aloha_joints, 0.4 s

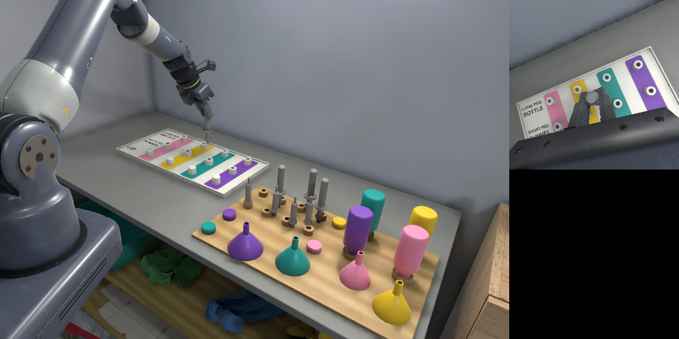R joints 4 57 61 -22 37 -139, 727 -96 935, 43 -25 -87, -51 -86 0, 17. Torso joints 535. Base. Camera -334 -432 1326, 87 14 -47, 18 -98 4
[0.070, 0.996, 1.060, -0.380, 0.649, -2.423, 0.16, 0.535, 0.000, 0.000, 0.000]

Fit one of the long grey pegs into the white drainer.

[-0.043, 1.154, 0.725, -0.293, 0.804, -2.556, 0.00, 0.535, 0.000, 0.000, 0.000]
